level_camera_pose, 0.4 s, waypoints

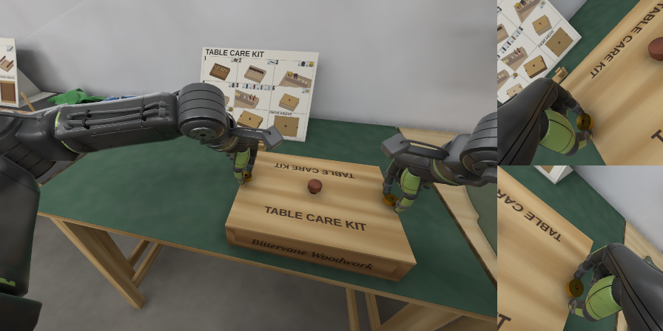R 298 327 301, 0 100 -1, 23 1 97, 18, tips 10 24 125, 20 68 125, 7 45 69, -10 42 62, -22 41 55. L -8 325 373, 0 100 1, -43 1 -90, 11, tips 15 -29 124, 15 -65 125, 7 -45 63, -10 -43 56, -22 -42 51. Base. Camera 416, 0 63 78, 100 0 0
R575582325500600499523501597018t500500500i500500500m500500500r500500500l500500500 L498581343500600501457501410011t500500500i500500500m500500500r500500500l500500500 B500500500

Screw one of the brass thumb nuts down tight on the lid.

R575582325500600499523501597000t493514499i507486498 L498582343500600501457501410000t500489497i502511497l501500500
